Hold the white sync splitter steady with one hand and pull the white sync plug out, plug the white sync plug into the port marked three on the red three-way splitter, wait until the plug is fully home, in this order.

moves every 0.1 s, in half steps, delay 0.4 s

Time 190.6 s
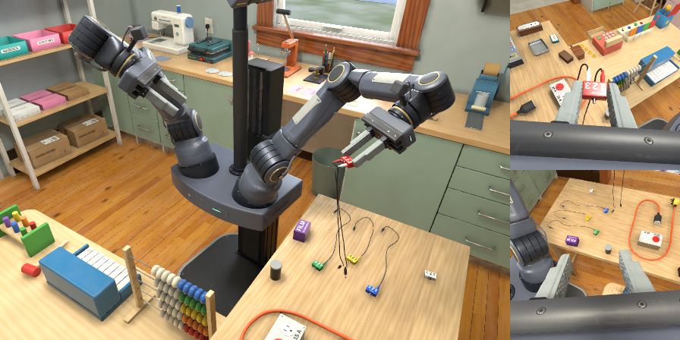C534 R458589443578562489486500401055e416590519 L555605413423554466458499591029e569594502

L584558485499482497500
L571574493501482498500
L559584500501482498500
L542592508501484498500
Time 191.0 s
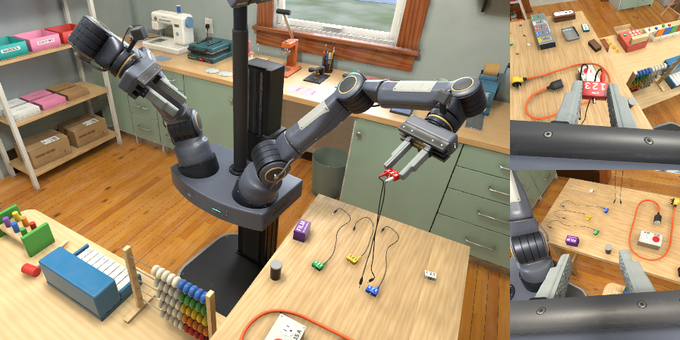C534 R458589443578562489486500401055e416589519 L580610406431555453443499582029e577602495

L529598513501486498500
L519602517501486498500
L511600520501486498500
L505600522501486498500
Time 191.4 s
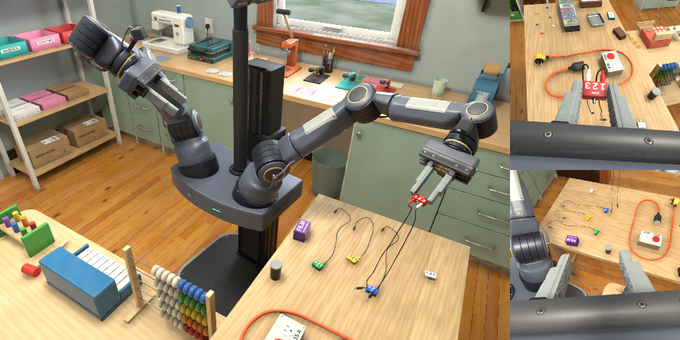C534 R458589443578562489486500401055e416589519 L594625404437555445433499575029e582607497

L503600523501486498500
L503604523501486498500
L504600521500486500500
L503600523500486500500
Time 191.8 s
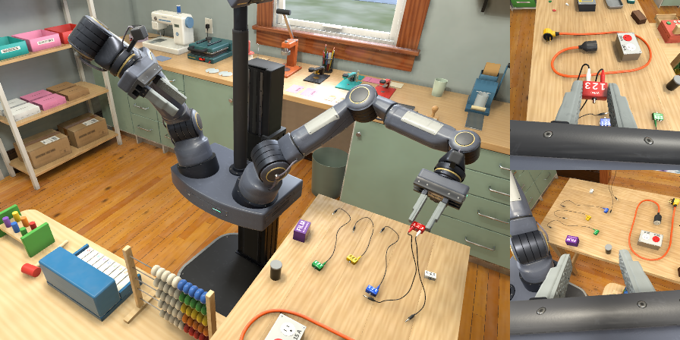C534 R458588443578562489486500401055e416590519 L599650408445556438425499566029e585611508

L503600523501488498500
R498500504 L507600529501486498500
L510596535501486498500
L521584551501488498500
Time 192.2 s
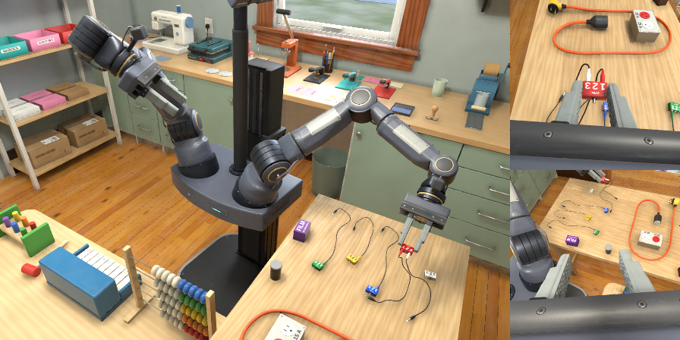C534 R458588443578562489486500401055e416590519 L599671411451557433419499559029e587616514

L531568567501492498500
L534548570500496500500
L531534562
L520520542e499510513
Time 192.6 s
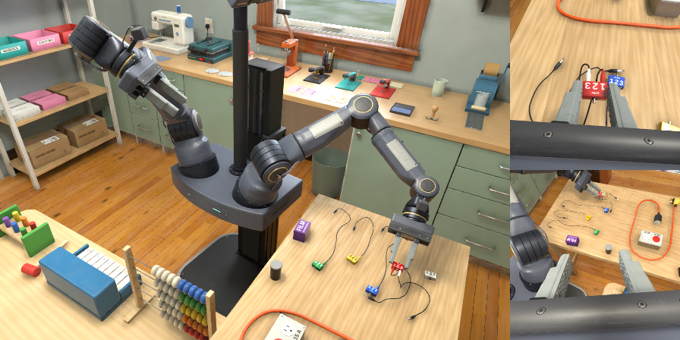C534 R458589444578562489486500401055e416589519 L601693417459557429413500550029e590625520

L513512525501500498515
L505506513
L501502507500500500500
hold
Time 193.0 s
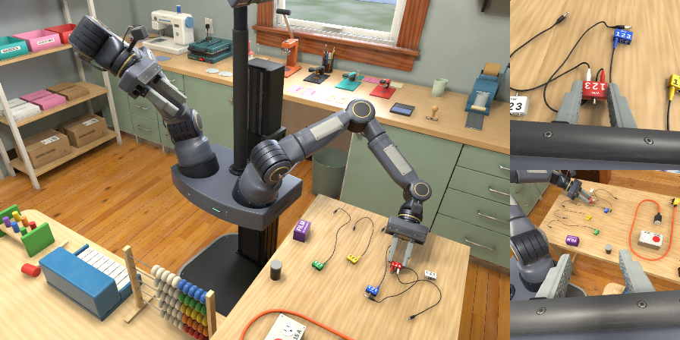C534 R458589444578562489486500401055e416589519 L608705432462557427412500547029e590632529

hold
hold
hold
hold
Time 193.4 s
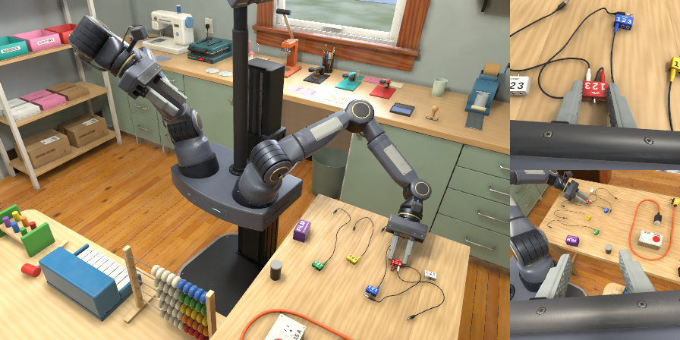C534 R458589444578562489486500401055e416589519 L609707435462557427412500547039e590633530

hold
hold
hold
L499490502
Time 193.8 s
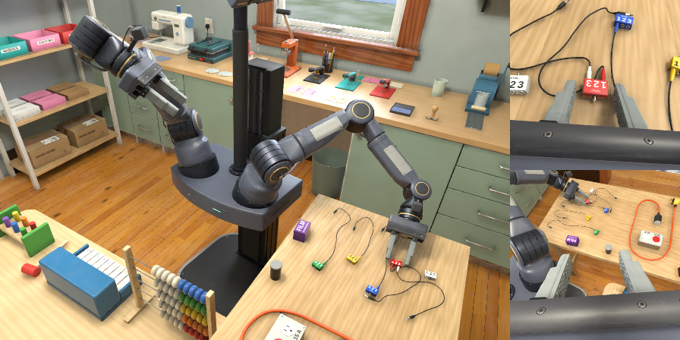C534 R458589444578562489486500401055e416589519 L610707435462557428412500547044e590633530

L500478504500500500505
L500460511
L498444519500500500511
L496432533
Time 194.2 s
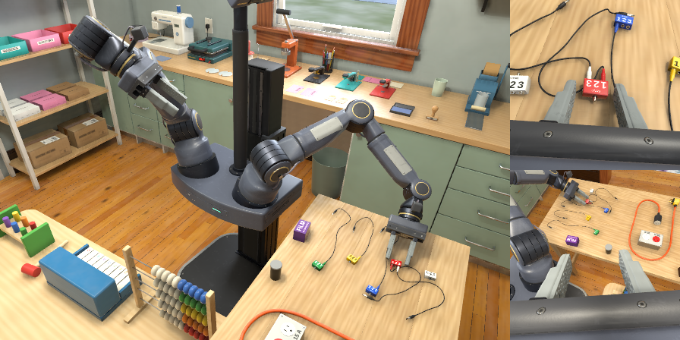C534 R458589444578562489486500401055e416589519 L610707435462557428412500547044e590633530

L492428542500500500505
L491434544
L492444538
L495462526
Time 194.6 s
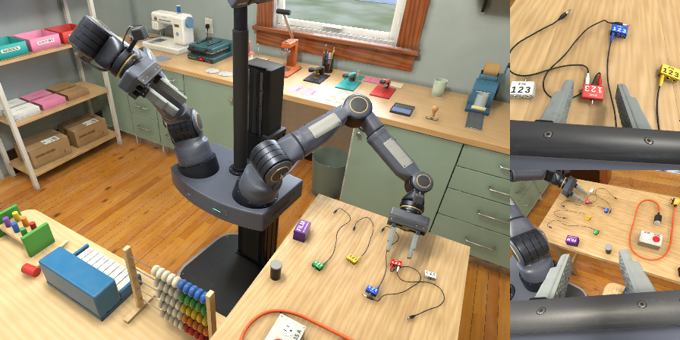C534 R458589444578562489486500401055e416589519 L610697438462558428412500547055e585624533

L497478516
L497488507
hold
hold
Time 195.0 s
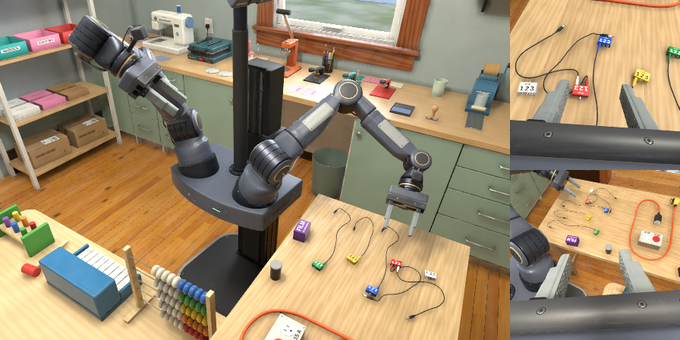C534 R458589444578562489486500401055e416589519 L608685446462558428411500546060e579617537

hold
hold
hold
hold
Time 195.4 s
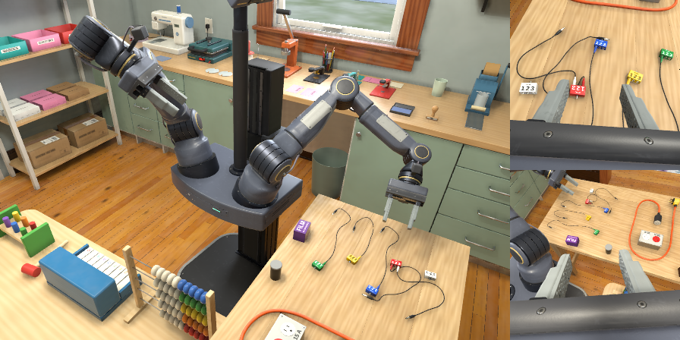C534 R458589444578562489486500401055e416590519 L608682448462558428411500547060e577615538

hold
hold
hold
hold
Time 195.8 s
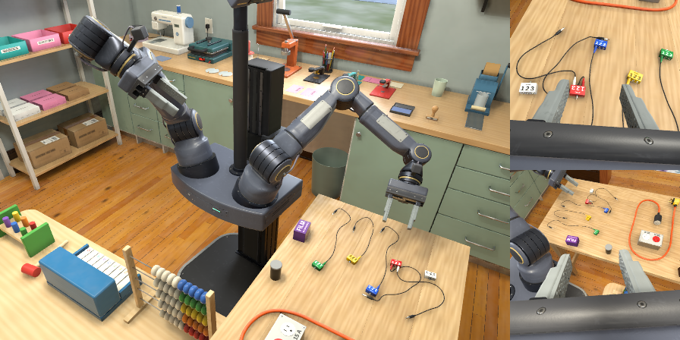C534 R458589444578562489486500401055e416589519 L608682448462558428412500547060e577615538

hold
hold
hold
hold
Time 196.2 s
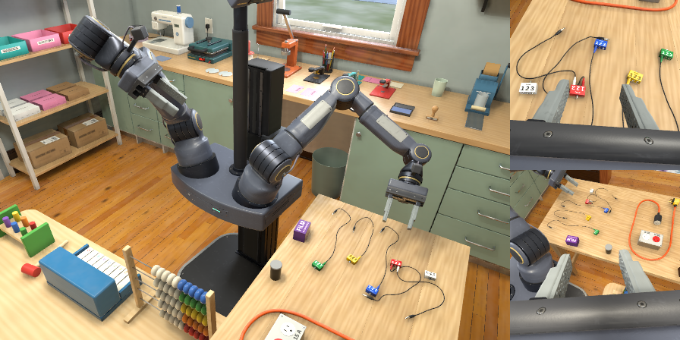C534 R458589444578562489486500401055e416589519 L608682448462558428412500547060e577615538

hold
hold
hold
hold
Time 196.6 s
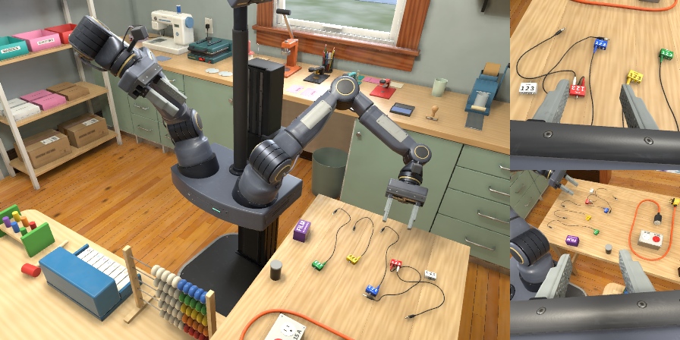C534 R458589444578562489486500401055e416589519 L608682448462558428412500547060e577615538

hold
hold
hold
hold
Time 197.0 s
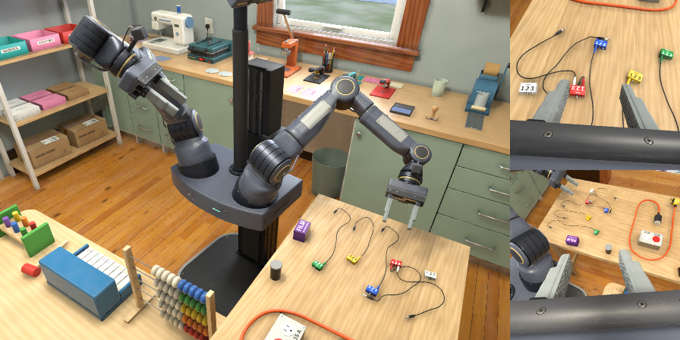C534 R458589444578562489486500401055e416589519 L608682448462558428412500547060e577615538

hold
hold
hold
hold
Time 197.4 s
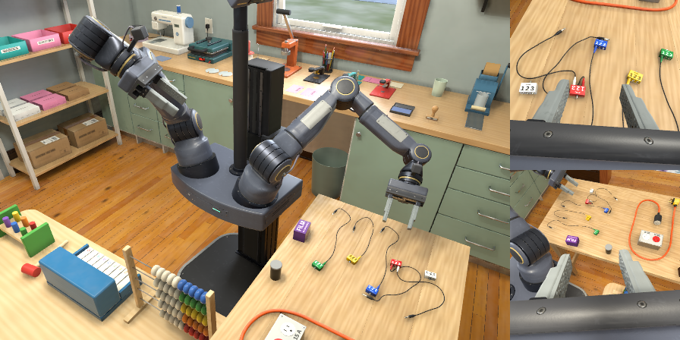C534 R458589444578562489486500401055e416589519 L608682448462558428412500547060e577615538

hold
hold
hold
hold
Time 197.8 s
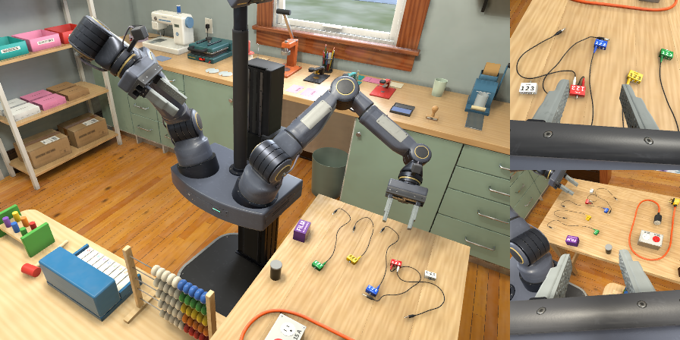C534 R458589444578562489486500401055e416589519 L608682448462558428412500547060e577615538

hold
hold
hold
hold
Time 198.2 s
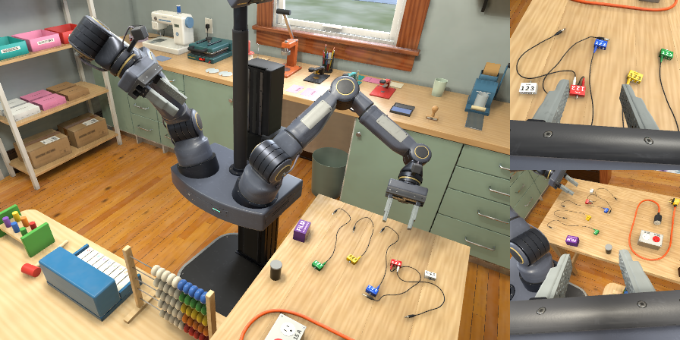C534 R458589444578562489486500401055e416589519 L608682448462558428412500547060e577615538

hold
hold
hold
hold
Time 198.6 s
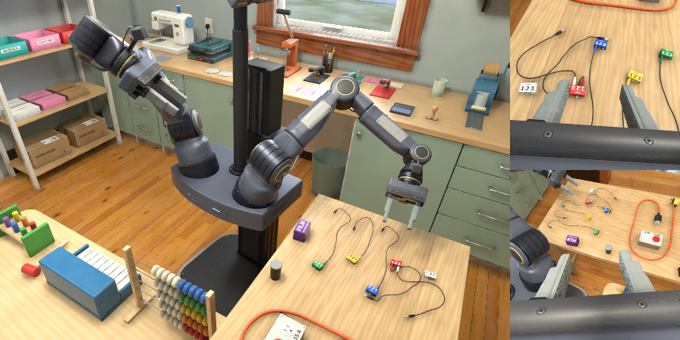C534 R458589444578562489486500401055e416589519 L608682448462558428412500547060e577615538

hold
hold
hold
hold
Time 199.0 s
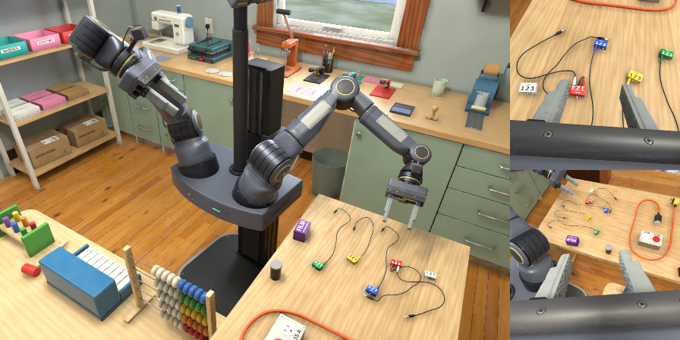C534 R458589444578562489486500401055e416589519 L608682448462558428412500547060e577615538

hold
hold
hold
hold
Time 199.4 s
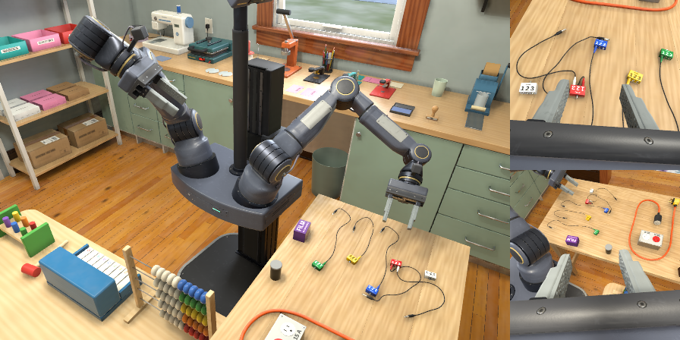C534 R458589444578562489486500401055e416589519 L608682448462558428412500547060e577615538

hold
hold
hold
hold
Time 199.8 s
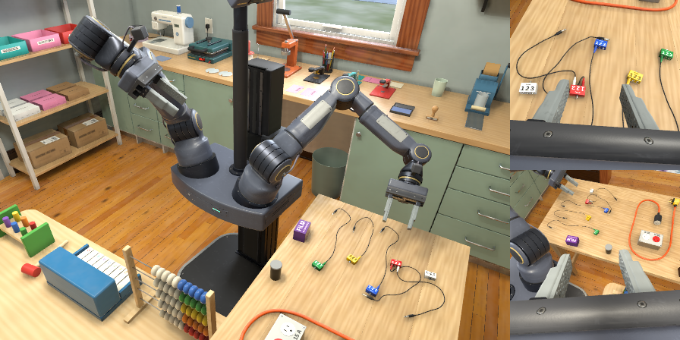C534 R458589444578562489486500401055e416589519 L608682448462558428412500547060e577615538

hold
hold
hold
hold
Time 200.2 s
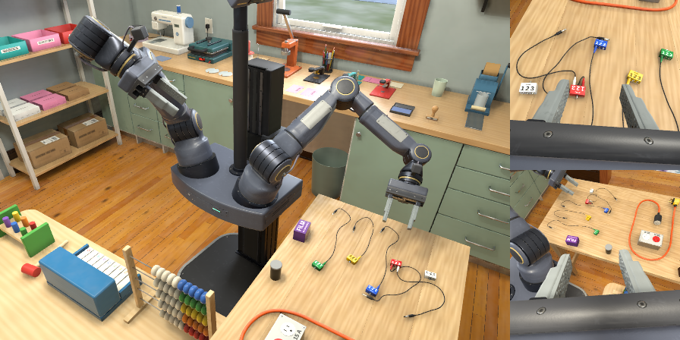C534 R458589444578562489486500401055e416589519 L608682448462558428412500547060e577615538

done
